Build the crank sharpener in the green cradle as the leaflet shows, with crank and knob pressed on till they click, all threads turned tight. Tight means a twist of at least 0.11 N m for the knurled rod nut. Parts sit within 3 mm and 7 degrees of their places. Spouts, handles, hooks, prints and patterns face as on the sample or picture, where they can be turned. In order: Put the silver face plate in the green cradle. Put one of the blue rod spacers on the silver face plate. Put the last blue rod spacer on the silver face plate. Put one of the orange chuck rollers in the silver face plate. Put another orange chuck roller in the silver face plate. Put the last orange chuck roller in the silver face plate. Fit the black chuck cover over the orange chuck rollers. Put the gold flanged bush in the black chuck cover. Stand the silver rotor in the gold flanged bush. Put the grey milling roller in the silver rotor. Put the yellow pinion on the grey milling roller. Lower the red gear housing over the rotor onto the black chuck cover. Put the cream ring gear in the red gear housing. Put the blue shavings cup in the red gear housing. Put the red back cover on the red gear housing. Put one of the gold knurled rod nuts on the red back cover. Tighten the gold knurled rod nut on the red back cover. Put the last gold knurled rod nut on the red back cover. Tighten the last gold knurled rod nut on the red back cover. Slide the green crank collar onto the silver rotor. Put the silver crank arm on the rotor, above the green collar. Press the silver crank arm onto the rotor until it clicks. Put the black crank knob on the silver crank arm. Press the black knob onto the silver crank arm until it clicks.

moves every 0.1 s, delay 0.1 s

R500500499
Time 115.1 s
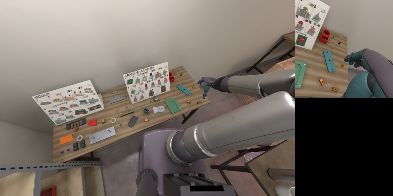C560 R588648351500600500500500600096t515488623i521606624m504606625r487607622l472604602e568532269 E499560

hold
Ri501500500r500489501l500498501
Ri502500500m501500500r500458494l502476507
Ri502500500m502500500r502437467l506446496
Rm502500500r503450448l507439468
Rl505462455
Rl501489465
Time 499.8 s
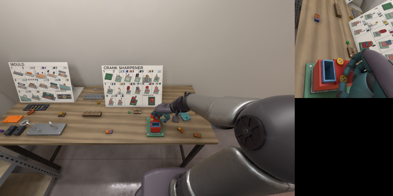C545 R515636340491600497414494551006t517532606i518561608m507545563r490542557l478541551e539530263 E500545

R500499499502477501500t500499500i500501500r500499501l500499501
R499499499504458502500t500496500i500503500
R499499500505442502500t499494502i499505500
R499499500506431502500t499496500
R500499500506426502500t500499500i500503500m500499504r500500502l501500502
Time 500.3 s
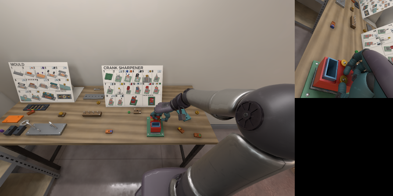C545 R515635340491600497402492517011t517528607i518564608m507545563r490541557l478541552e545532272 E500545

R500500499506425503500m500500506r500501504l500500502
R501501498506424503500m500500506r500500504l501499505
R501501498506424503500m499500506l500499503
R500501498506428502500m499499505r500500502l500500503
R500500499504448501500r500500502l500500502
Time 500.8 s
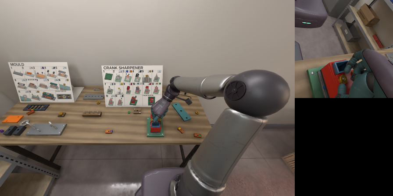C545 R514636339491600497434492425013t517527607i518566608m506544570r490541561l479540556e553539292 E500545

R500500499502470501500m500500502
R501499499501488500500r500500502
Rr500500502l500500501
hold
R500500499r500500502
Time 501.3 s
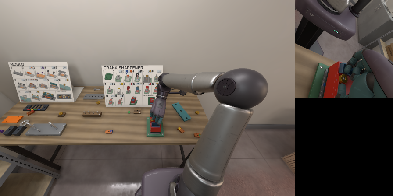C545 R514636339491600497475495403013t517527607i518567608m506544574r490541564l478540558e553542299 E500545

Rt500505500i500495500r500499501l501499501
R500500499500502500500
R500500499499505500500i500495500
R501499500499512500500i501494500
R501499500498521499500t500497499i500499499
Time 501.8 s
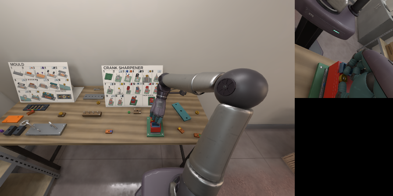C545 R514636339491600497472494404007t517531607i518562608m506544574r490540566l479539560e553542299 E500545

R501499500497538499500t501501498i501497498m500500499r500500499l500500499
R501500500496555498500t501505497i501494496m500500497r500500497l500500497
R501500500494568498500t501507497i501492496l501500497
R502499500494574498500m500500497r500500497
R502500500493576498500t502508497i502491497m500500497r500500497l501501497
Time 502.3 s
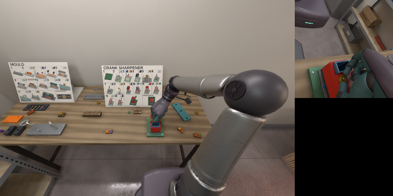C545 R514636339492600497422492438006t517531606i518560607m506544571r490540563l479539557e554539291 E500545

R502500500494577498500m500500497
R502500500494577498500m500500497r500500497l500500498
R502500499494574498500t502508496m500500497r500500497l500500498
R502501499495555499500
Rm500500497r500501498l500501498
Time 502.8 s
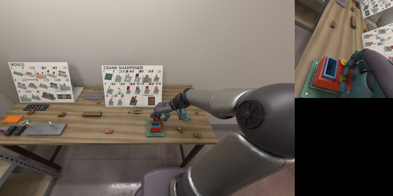C545 R515636340492600497406493534005t517531607i519560608m506544566r491540559l479540553e544531270 E500545

R501501498499513500500
hold
Rm500501498r499501499l500501499
hold
R500500499500498500500t502506497i500493497m500501499
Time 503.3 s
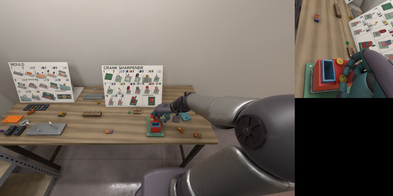C545 R515636340491600497414494551006t516532607i519560608m506544563r490541557l479541551e539530263 E500545

R500500499501489500500t501502499i500498499m500500501r501500500
R500499499502476500500t500499500i500501500m500499501r501499501l500499501
R499499499504458501500t500496501i501503500m500499501
R499499499505442502500t499494501i500505500
R499499499506431503500t500494501i499506500m500499505r499500503l500500503
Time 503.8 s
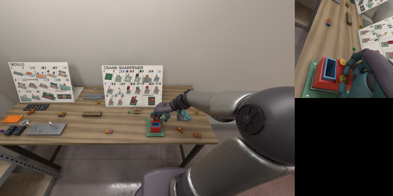C545 R515635340492600497404493526009t517529608i519562608m506544564r491540558l478540552e543531268 E500545

R500499499506426503500t500499499m500500506r499499504l500499503
R500500499506425503500i499501499m500500506
R500501499506424502500m500500506r500501504l501498503
R500501498506424502500t501501499r500501504l501499503
R500501498506428502500
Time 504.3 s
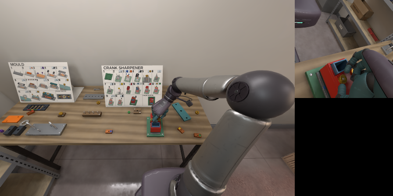C545 R514635339491600497427492433013t517527607i518566608m506543572r490540563l479539556e553538289 E500545

R500500499504447502500r500500502l500500502
hold
Rr500500501
Rl500501501
hold
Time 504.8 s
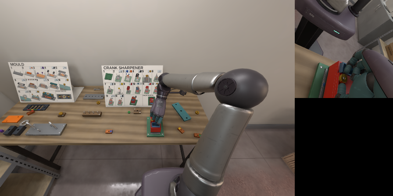C545 R514636339491600497475494403012t517527606i518566607m506543574r490540566l478538559e553543299 E500545

hold
R500500499500502500500t500505500i500495500
R500500499500505500500
R501500499499511500500i500495500
R501499499499520499500i501495500
R501499499497538499500t500497500i500499500
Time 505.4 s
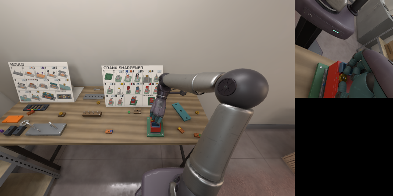C545 R514636339491600497471494405006t517532606i518562608m506543574r490540566l478539560e553543299 E500545

R501500500496555498500t500500498i500497498m500500499r500500499l501500499
R501500500494568498500t501505497i501495496m500500497r500500497l501500497
R502500501494574498500t501507497i501493496
R502499501493576498500m500500497r500500497l501500497
R502499500493577498500t501507497i501492497m500500497r500500497l501500498
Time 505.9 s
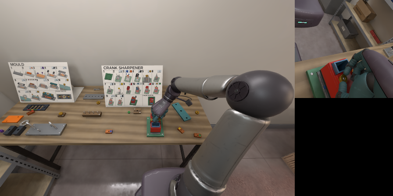C545 R514636339492600497416491446006t517531606i518561607m506543571r490540564l479539557e553538288 E500545

R502499500493577498500m500500497l500500498
R502500499494573498500m500500497r500500497l500500498
R502500499496554498500m500500497l500500498
R502500499498532499500m500500497r500501497l500501498
R501500499
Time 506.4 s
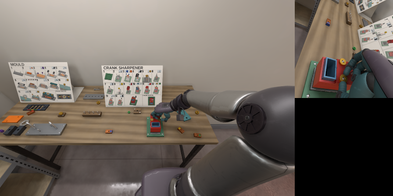C545 R515636340491600496409494541005t517532606i518561607m506543567r490540560l479539554e542531266 E500545

Rt501507496m500501498r500501498l500501498
hold
Rm500501498r499501499l500501499
R500500499500498500500t501505497i501494497m500501499
R500500499501489500500t500502499i500498499m500500501r500501500
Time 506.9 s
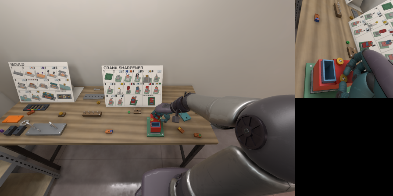C545 R515636340491600497414494551006t517532606i518561608m506544563r490541557l478541551e539530263 E500545

R500499499502476501500t500499500i500501500r501499501l500499501
R499498499504458501500t500496501i500503500m500499501
R499498499505442502500t500495500i500504500
R499499500506431502500
R500499500506426503500i499503500m500499504r499500503l501499502
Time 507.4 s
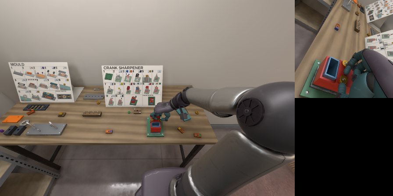C545 R515635340492600497401492508012t517528607i518564607m506544564r491541558l478540552e545532271 E500545

R500500499506425503500m500500506r499499504l501498503
R500501498506424503500m500500506l501499505
R500501498506424502500t500501500m500500506r500499503l500500504
R500501498506428502500m500500504e496517539
R500500499504448501500r500500502l500500502
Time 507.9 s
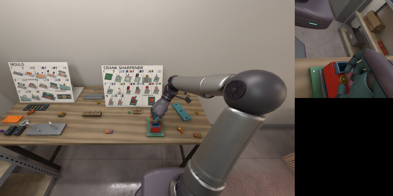C545 R514636339491600497442493419013t517527606i517567608m506543572r490539563l479539557e554540292 E500545

R500500499502470501500r500500502
Rm500500501
Rr500501502
hold
hold
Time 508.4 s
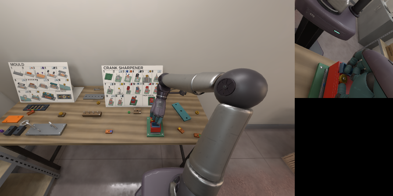C545 R514636339491600497475494403012t517528606i517567608m506543574r490540565l478539559e553543299 E500545

R501499499500502500500t500505500i500495500l500500501
R501499499500505500500
R501500500499512499500i501495500
R501500500498521499500t500498500i501495500
R501500500497538499500i500499500
R501499500496555498500t500501498i500497498m500500499r500500499l501500499
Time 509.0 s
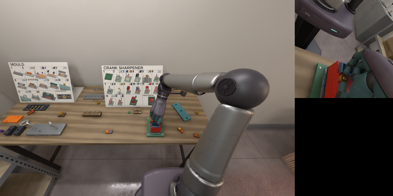C545 R514636339492600496465494406006t517531607i518562608m506543574r490540566l478539560e553542298 E500545

R501499500494568498500t501506497i501495496m500500497r500500497l501500497
R501499500494574498500t501508497i501493496
R502499500494576498500m500500497r500500497l501500497
R502499500494577498500t501508497i502492497m500500497r500500497l501501497
R502500500493577498500m500500497r500500497
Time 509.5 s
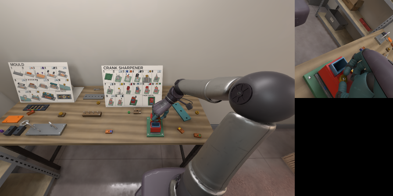C545 R514636340492600497407491464006t518531606i518561607m506543571r490540563l479539557e552536284 E500545

R502500499494573498500i502491496m500500497r500500497l500500498
R502500499496554499500m500500497r500500497l500500498
R501500498498531499500
R501500499499513500500m500500497r500501498l500501498
hold
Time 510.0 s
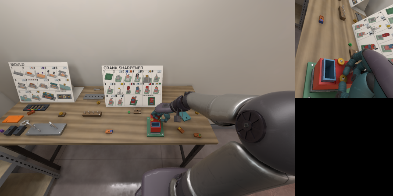C545 R515636340491600497412494548005t518532607i519560608m506543566r490540559l479540553e540530264 E500545

hold
Rm500501498r499501499l500501499
R500500499500498500500t500506497i500494497m500501499
R500500499501489500500t500502499i500498499r500500499
R500499499502477501500t500499500i500501500m500499501r501499501l500499501
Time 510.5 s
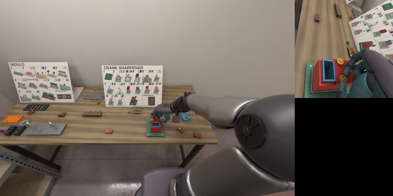C545 R515636340491600497414494551006t518532607i519560608m506544563r490541557l478541551e540530263 E500545

R499499499504458501500t500496501i500503500
R499498499505442502500t500495500i500505500
R499499500506431502500
R500499500506427503500t500499499i500503500m500500504r499500503l501499502
R500500499506425503500i499501500m500500506r499500504l501498503
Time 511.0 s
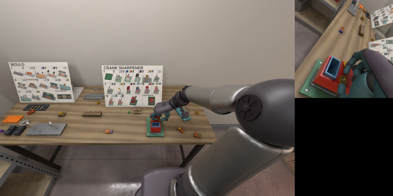C545 R515635340492600497400492498012t518527607i519565608m506543564r491540558l478540552e548533276 E500545

R500501498506424503500i499501500m500500506r500499503l500499505
R500502498506424503500m500500506r500500502
R500502498506428502500r500500502l500500502
R500501499504447501500m500501503r500500502l501500502
Rr500500502
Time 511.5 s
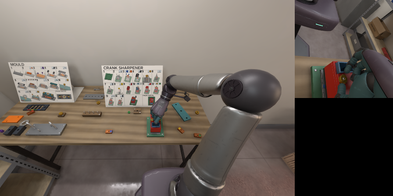C545 R514636339491600497450493413013t518527606i518567608m506543573r490540562l478539557e554541296 E500545

R501499499501488500500r500500502
R501499499r500500502l500500501
hold
hold
R500500499500502500500t500505500i500495500
R500500499499505500500
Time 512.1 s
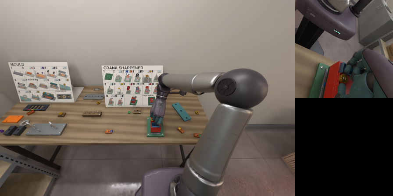C545 R514636339491600497475495403013t518527606i518567608m506544574r490540566l479539559e553543299 E500545

R501499499499512500500i501495500
R501499500498521499500t500502500i501495500
R501499500497538499500t500499499i500498499
R501500500496555498500t500502498i500496497m500500498r500501498l500501498
R501500500494568498500t501506497i501493496m500500497r500500497l501500497
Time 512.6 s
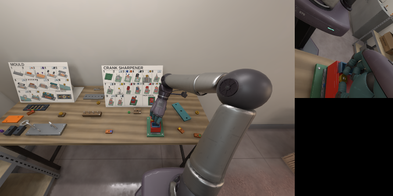C545 R514636339492600497457493410007t517531607i518562608m506544574r490540566l479539560e554542297 E500545

R502499501494574498500t501507497m500500497l501500497
R502499501493576498500t501508497i501492497m500500497r500500497l501501497
R502499500494577498500m500500497r500500497l501500497
R502500500494577498500m500500497l500500498
R502500499494573498500i502491496m500500497r500500497l500500498
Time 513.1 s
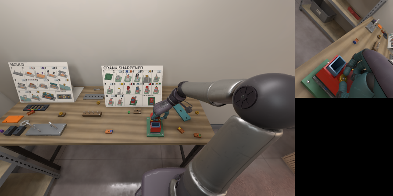C545 R515636340492600496402491484006t517532606i518560608m507544570r491540561l479540555e550534280 E500545

R502500499496554499500
R502500499498532499500t502508496m500500497r499501497l500501498
hold
Rm500500497
Rm500501498r500501499l500501499
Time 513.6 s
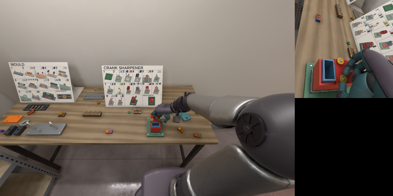C545 R515636340491600497414494550005t517532607i519560608m507544565r490540557l479540552e540530264 E500545

hold
R500500499500498500500t501506497i500494497
R500500499501489501500t500502499i500498499
R499499499502477501500t500499500i500501500m500499501r500499501l500499501
R499499499503458502500t500496501i501503500
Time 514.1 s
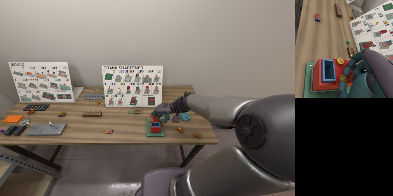C545 R515636340492600497413494549006t517532607i518560608m507545563r490541557l478541551e540530264 E500545

R499498499505442502500t500494501i500505500
R499499499506431502500
R500499499506426502500t500499499i500503500m500500501r500500501l501500501
R500500499506425502500i500502500m500500505r500500503l501499504
R500500499506424503500i499501500m500500506r500499504
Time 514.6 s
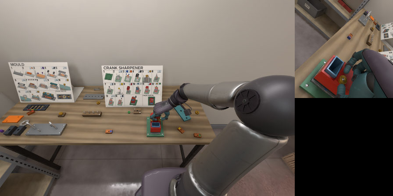C545 R514635340492600497403491478014t518526607i518566608m507544564r490540558l478540553e550534280 E500545

R500501499506424503500m500500506r500501505l500500502
R500501499506428502500m500500505r500500504l500500502
R500501499504447501500r500501503l500499502
Rm500500502r500500502l501499503
Rr500500502l500500502
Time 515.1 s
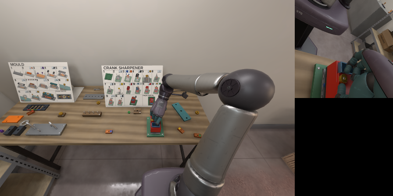C545 R514636339491600497465494407013t518527607i517567608m507544573r490540564l478539557e554542298 E500545

R501499499
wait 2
Rm500500501
hold
R500500499500501500500t500505500i501495500
R500500499500503500500
R500500499500508500500i500495500
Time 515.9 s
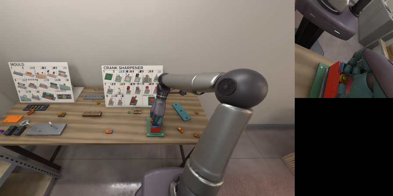C545 R514636339492600497475495403012t518528607i518566608m507544574r490540566l478539559e553543299 E500545

R501499499499515500500t500502500i500495500
R501499500498529499500t500498499i500498499e500493487
R501499500496547499500t500501498i501496497m500500498r500500498l501500499
R501500500495562498500t501505497i501494496m500500497r500500497l501500497
R502499500494572498500t501507497i501493497m500500497
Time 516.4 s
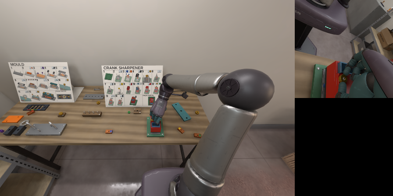C545 R514636339492600497450493413007t517530606i518561607m507544574r490540566l479539559e554541296 E500545

R502499500493575498500t501508497i501492497m500500497r500500497l501500497
R502500500493577498500m500500497r500500497
R502500500493577498500t502508496m500500497l500501498
R502500499494578498500m500500497r500500497l500500498
R502500499495565498500
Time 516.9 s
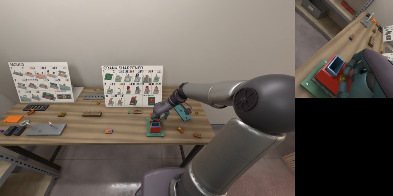C545 R515636340492600496401492494006t517531606i518560608m507544569r491540561l479539555e549533277 E500545

R502500498497543499500t501508496i502491496m500500497r499500497l500501498
hold
Rm500500497r500501498
Rm500501498l500501499
hold
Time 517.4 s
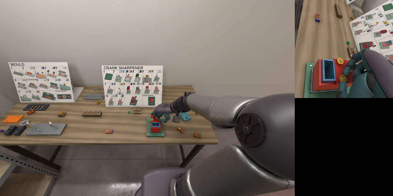C545 R515636340491600497414494550006t517532607i519560608m507544565r490540558l479541552e540530264 E500545

R500500499500500500500m500501499r499501499l500501499
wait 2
R500500499501489500500t501504498i500495498
R499499499502476501500t500501500i500499500r501500500
R499499499504457501500t500498500i500502500
R499499499505442502500t499495501i500504500
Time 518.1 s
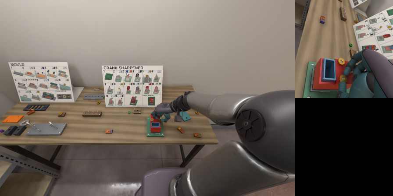C545 R515636340491600497408493539007t517531607i518561608m507545563r490541556l478542551e541531266 E500545

R499499499506431502500t500495501i500505500
R500499499506426503500t500497500i500504500m500500501r500499501l500499501
R500500499506425503500t500500499i499502500m500499505r500498503l501498503
R500501499506425503500t500501499m500498507r499499506l501497503
R500501499506425502500m500499507l500499505
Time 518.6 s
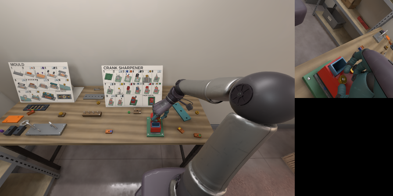C545 R514636339491600497415491449013t517527607i518566608m507544566r491540559l479540553e552536285 E500545

R500501498506428502500m499500506r500500503
R500500499504447502500r500500502l500499503
R500500499502469501500r500500502l500500502
Rm500500501r500500502
R501499499r500500502l501500502
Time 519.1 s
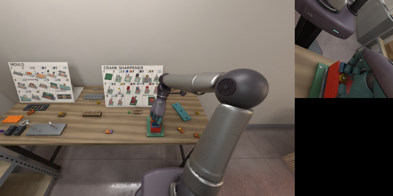C545 R514636339491600497474494404013t517527607i517566608m506543573r490540564l478539558e553543299 E500545

hold
Rm500500501
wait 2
R500500499500502500500t501505500i501495500
R500500499500505500500
R501500499499512500500i501495500
R501499499499521499500i500499500
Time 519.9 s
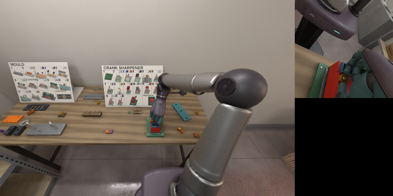C545 R514636339491600496474494404007t517531607i518563608m506543574r490540566l479539560e553543299 E500545

R501499500497538499500t500500498i500497498m500500499
R501499500496555498500t501503497i501494497m500500497r500501498l500500498
R501500500494568498500t501506496i501492496r500500497l501500497
R502499501494574498500m500500497r500500497
R502499500493576498500t501508497i501492497m500500497r500500497l501500497
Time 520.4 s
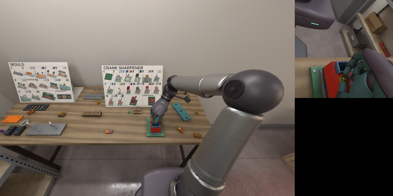C545 R514636339492600497429492430005t518532606i518561607m506543572r490540564l479539558e554539292 E500545

R502499500493577498500m500500497r500500497
R502500500493577498500i502491496m500500497r500500497l500500498
R502500499494574498500m500500497r500500497l500500498
R502500499496555498500
R502500498498532499500m500500497r500501498l500501498
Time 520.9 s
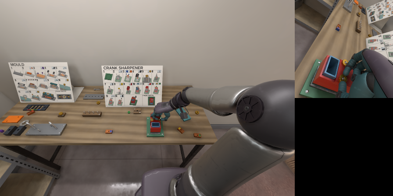C545 R515636340491600496403493525005t518532606i519560608m506543567r490540560l479539554e545532271 E500545

hold
hold
Rm500501498r499501499l500501499
hold
R500500499500498500500t501506497i501493497m500501499r500501499
